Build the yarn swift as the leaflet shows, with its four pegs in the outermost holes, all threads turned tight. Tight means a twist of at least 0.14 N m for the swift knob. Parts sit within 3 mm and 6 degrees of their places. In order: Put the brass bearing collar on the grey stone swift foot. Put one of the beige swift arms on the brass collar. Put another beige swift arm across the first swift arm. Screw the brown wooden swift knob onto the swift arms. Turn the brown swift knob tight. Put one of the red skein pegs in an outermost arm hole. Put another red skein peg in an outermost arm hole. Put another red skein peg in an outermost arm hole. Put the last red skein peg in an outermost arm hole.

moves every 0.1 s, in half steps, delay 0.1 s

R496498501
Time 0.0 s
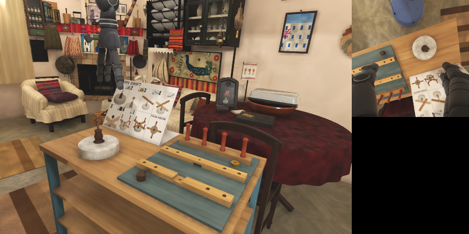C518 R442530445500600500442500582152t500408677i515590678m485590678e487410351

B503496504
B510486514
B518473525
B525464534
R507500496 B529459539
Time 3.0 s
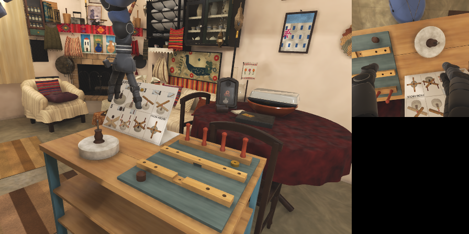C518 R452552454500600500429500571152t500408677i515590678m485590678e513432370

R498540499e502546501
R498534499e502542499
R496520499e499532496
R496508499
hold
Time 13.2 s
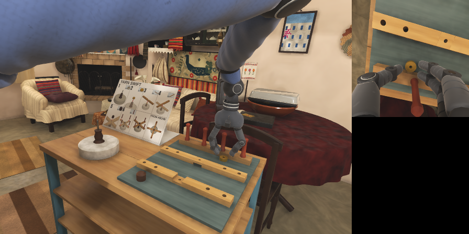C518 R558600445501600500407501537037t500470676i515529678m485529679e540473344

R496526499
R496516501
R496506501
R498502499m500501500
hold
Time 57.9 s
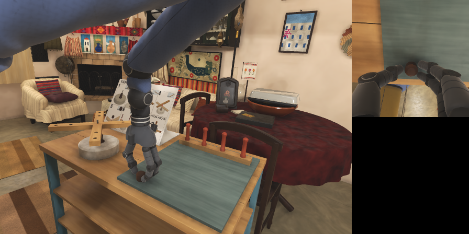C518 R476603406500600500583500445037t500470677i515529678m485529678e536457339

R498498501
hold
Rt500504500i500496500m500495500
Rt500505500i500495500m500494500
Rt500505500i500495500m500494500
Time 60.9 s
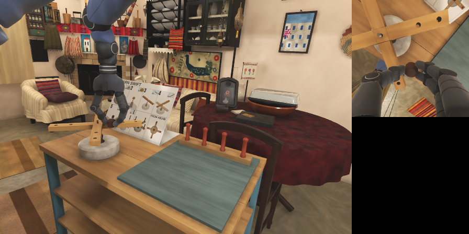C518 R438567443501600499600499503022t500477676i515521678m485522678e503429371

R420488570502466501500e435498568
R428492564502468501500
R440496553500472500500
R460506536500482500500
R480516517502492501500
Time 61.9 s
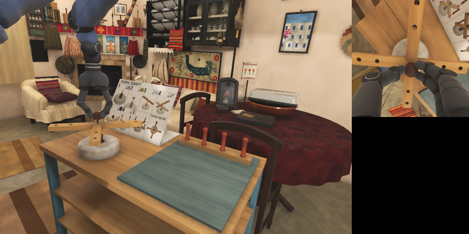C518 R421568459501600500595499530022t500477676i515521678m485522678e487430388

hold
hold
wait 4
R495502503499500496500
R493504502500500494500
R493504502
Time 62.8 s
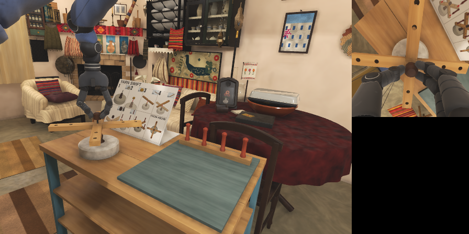C518 R420569460503600500595497531022t500477676i515521678m485522678e485430390

R498504501
R500504500
R498506499
hold
hold
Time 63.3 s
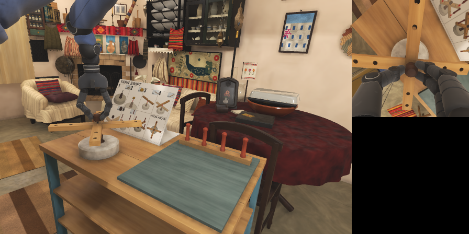C518 R421570460503600500595497530022t500477676i515521678m485522678e485431391

hold
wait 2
R498504499
R498508499
hold
hold
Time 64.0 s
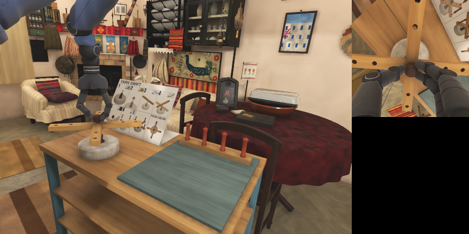C518 R421571460503600500595497530022t500477676i515521678m485522678e485431391

hold
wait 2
R498500501501542498500
R498500501501582498500e516526509
R499500502500598500500
R499500502500598500500
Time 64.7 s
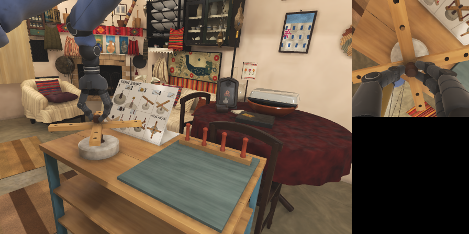C518 R421571460503600499599497483022t500477676i515521678m485522678e488436392

R499500502500600500500e523536507
R499500502500598500500
R499500502501598498500
R499500502501598498500
R500498500500598500500e525536501
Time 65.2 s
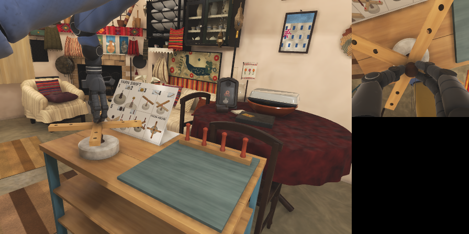C518 R421571460501600497537497407022t500477676i515521678m485522678e495445393

R500500500502598501500
R500500500502598499500
R498498499500598500500e521534500
R498500499500598500500
R498500499500596500500
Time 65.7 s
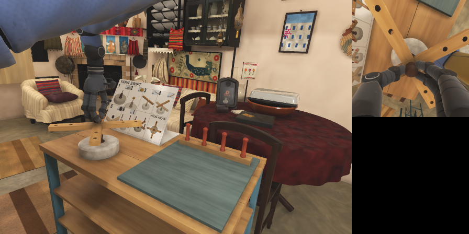C518 R422571460498600499449498414022t500477676i515521678m485522678e501454393

R498498499500596500500e519530499
R498498499500596500500
R498500499501594498500
R498498499502594499500e513524500
R498498499502594501500t500526489i500479492m500475490
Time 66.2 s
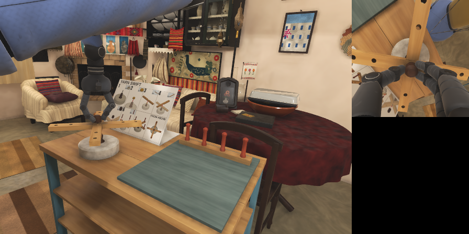C518 R422571459498600501402498479022t500477676i515521678m485523678e505461392

R498500499500590500500
R496498501500586500500e492482498
R496498501501586498500e489470497
R496498501501590498500
R498498501502592501500e505518504
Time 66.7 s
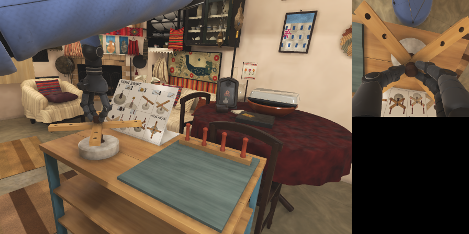C518 R421571459500600503424498565022t500477676i515520678m485522678e505461393

R498500501502588501500e494488500
R498500501500588500500e487474500
R496500501500588500500
R498498501502590501500e500516506
R498498501502564501500
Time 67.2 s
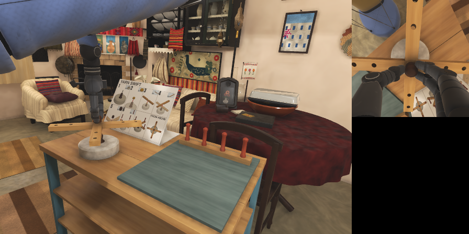C518 R421571459502600503496497600022t500477676i515520678m485522678e504460393

R498500501501528498500
hold
hold
R500500500500496500500t500518493i500486495m500484494e499490496
R500500500500494500500t500504499i500497499m500496499e496478493
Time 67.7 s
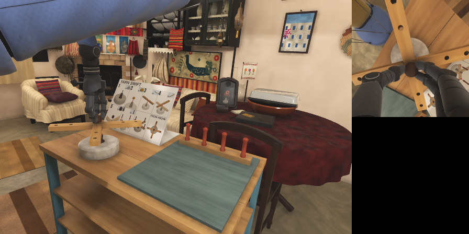C518 R421571459502600503502497600022t500477676i515520678m485522678e503459394

R500498500500492500500t500499500i500501500m500501500e497486495
R500498500500490500500t500498500i500502500m500502500e501494496
R500500500501482498500t500497500i500503500m500503500
R500498500501470498500t500496500i500505500m500506500
R498498499500444500500t500494500i500507500
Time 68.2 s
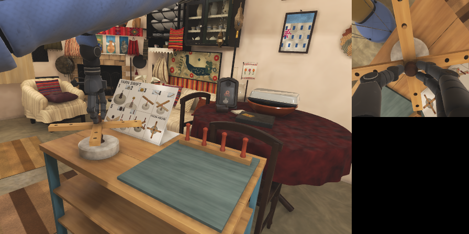C518 R421571459502600503482497598033t500472677i515526678m485527679e502456393

R498498499500418500500t500497500e501486490
R499498502498406499500i500503500
R499496502498406499500
R498498501498404499500e494478494
R498498501498406499500m500500499
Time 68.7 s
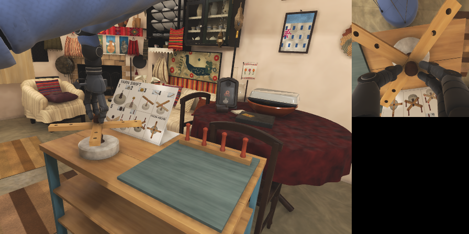C518 R422572459500600502418499557038t500469677i515530678m485530679e501451391

R497496503500406500500e489476495
R498498501500406500500
R498498501500406500500
R497498503498404499500e481474501
R497498503499404498500
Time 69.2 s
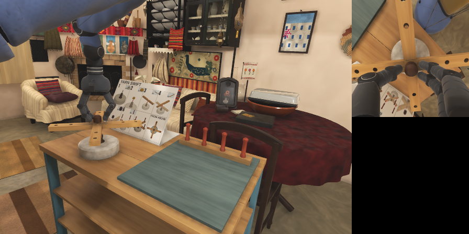C518 R422571460499600500404499471038t500469677i515530678m485530678e497444390

R495498503501404498500
R496498501500402500500e480470498
R496498501500402500500
R495496503500402500500
R496498501501400498500e471470500
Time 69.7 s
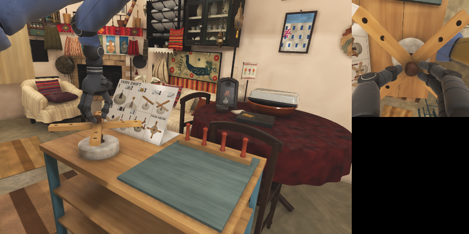C518 R421571461500600499475499403038t500469677i515530678m485530678e490436391

R496498501501402498500
R494498498500400500500e471470498
R494498498500402500500
R494498498500402500500e472470496
R494498498500400500500
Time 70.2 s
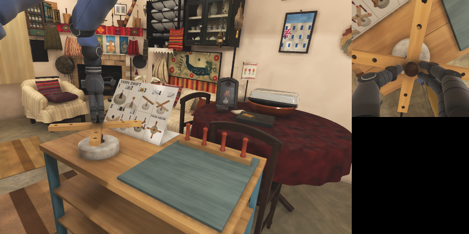C518 R421571460501600499555499417038t500469677i515530678m485530678e481426390

R496498499500400500500
R496498499500402500500e473472494
R497498497500402500500
R495498496499400502500e471472493
R497498497499400502500
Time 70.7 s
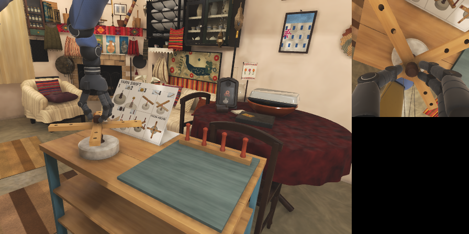C518 R420571460501600500600499496038t500469677i515530678m485530678e472418388

R499498498500400500500
R501498498500414500500
R498498499500450500500
hold
hold
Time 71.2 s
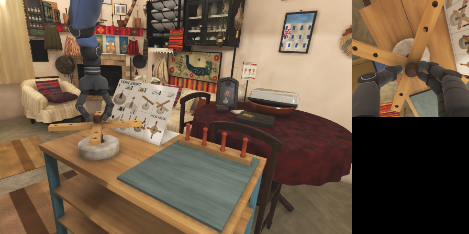C518 R421571460501600501585499553038t500469677i515530678m485530678e467413387

R498498499500504500500t500502500i500498500m500499500
R496498499500506500500t500505500i500495500m500496500
R496498499500506500500t500505500
R498498499500506500500t500505500i500495500m500496500
R498498499500506500500t500505500i500495500m500496500
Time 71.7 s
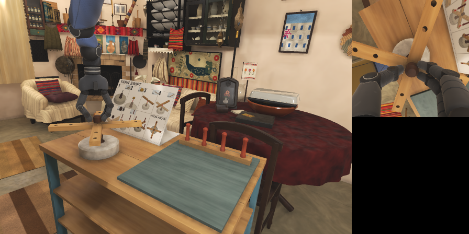C518 R421571459501600501587499549029t500474677i515525678m485526678e468414387

R496498499500508500500t500505500i500495500m500496500e499502504
R496498501500520500500t500501500i500499500m500499500e501504504
R498498501500536500500t500510496i500492497m500492498
R498498501500562500500t500520491i500484494m500484494
R498498501500586500500t500527487i500479491m500478491
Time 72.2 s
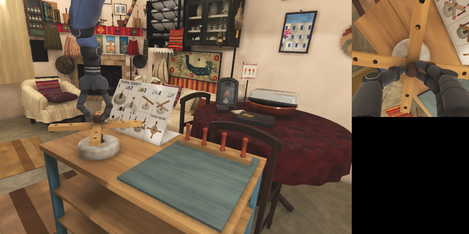C518 R420571460501600500598499522023t500478676i515522678m485524678e471416387

R498498501500598500500i500480492m500479492
R498496501501598498500t500526488i500479492m500478492e529528507
R498496499501598498500
R498496499500598500500m500479492e532530505
R498496499500598500500
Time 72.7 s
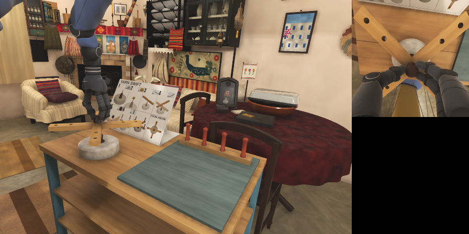C518 R421572461501600500570500429022t500478676i515522677m485524677e480424389

R498496499500598500500
R498496499502598501500e530532505
R498496499500598500500
R496496499500598500500
R496496499501598498500e524532505
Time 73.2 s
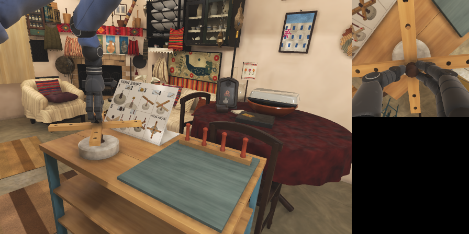C518 R422572461501600500484501401022t500478676i515522677m485524677e488433390

R496496499501598498500
R496496499500598500500e522530504
R496496499502598501500
R496496499502600501500
R496496499500598500500e522532504
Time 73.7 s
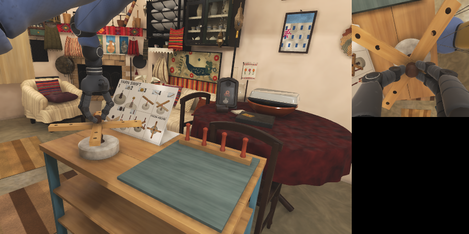C518 R422572460501600501416501446022t500478676i515522677m485524677e494441391

R496496501500598500500
R496496501500598500500e515528505
R496496501500598500500
R496496501500598500500
R496496501502598499500e515528505
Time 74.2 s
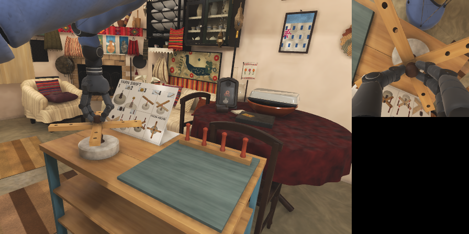C518 R422572459501600500406501535022t500478676i515522677m485524677e499449392

R496496501502598499500
R495496503500596500500e511524503
R497496503500596500500
R497496503500596500500
R497496503502596501500e511526503
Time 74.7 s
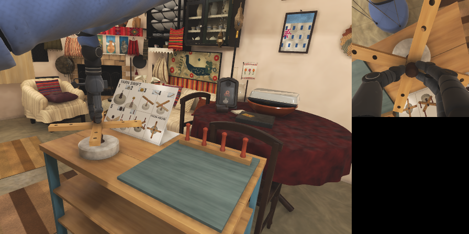C518 R421572459500600500478500598022t500478676i515521677m485523677e502457393

R497496503502572499500
R499496502501536498500
hold
hold
R499496502500496500500t500520492i500485495m500484495e497488495
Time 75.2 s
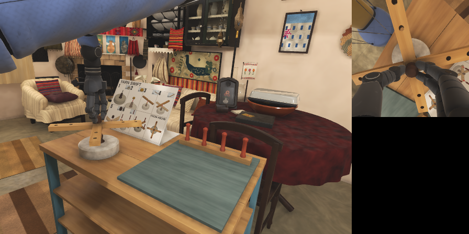C518 R421572459501600500503500600022t500478676i515521677m485523677e502459394

R499496502500494500500t500507498i500495499m500494499e494476494
R499496502501492498500t500499500i500501500m500501500e489470495
R499496502501490498500t500498500i500502500m500502500e491474495
R499496502500482500500t500497500i500503500m500503500
R499498502500470500500t500497500i500504500m500504500
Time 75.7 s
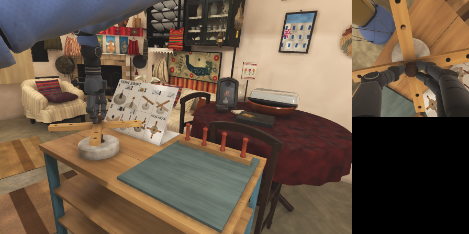C518 R421572459501600500491500600029t500474677i515525678m485526678e500452393

R500498500500444500500t500495500i500505500e493482496
R498498499500418500500t500495500
R498496501500406500500t500497500e487472494
R499498502500406500500
R499498502500406500500
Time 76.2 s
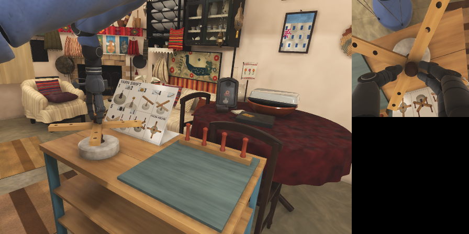C518 R422572459501600500430500571037t500469677i515529678m485529678e497446392

R499498502500404500500e485474495
R498498501500406500500e490484497
R496498501501410498500
R498498501499412498500
R497498503498408499500
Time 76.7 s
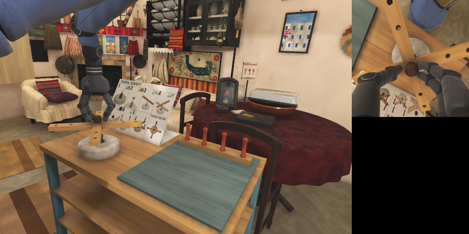C518 R422572460501600500400501491037t500469677i515529678m485529678e493440391

R495498503500404500500
R496498501500402500500e480472496
R496496501500402500500
R496498501500400500500
R496498501500402500500e476472497
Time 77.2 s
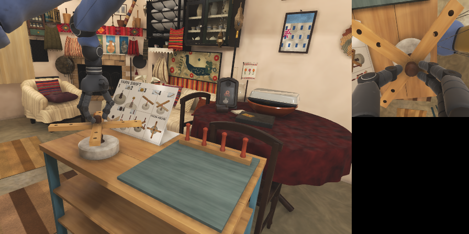C518 R421572460501600500448501415038t500469677i515529678m485529678e488433390

R496498501500402500500
R494496500500400500500
R494498498500402500500e471472498
R496498499500400500500
R494498498500400500500
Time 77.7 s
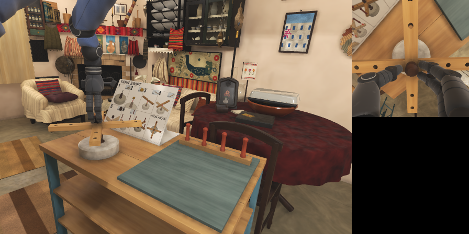C518 R421572460501600500546500411038t500469677i515529678m485529678e480424389

R494498498500402500500e468474496
R496498499500402500500
R496498499500400500500
R496498499500400500500e465474498
R497498497500400500500
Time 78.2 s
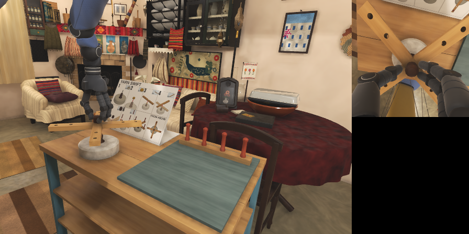C518 R420572460501600500597499476038t500469677i515529678m485529678e471416388

R497498497500402500500
R499498498498400499500e463476497
R499498498500410500500
R499498498500448500500
R498498499500484500500
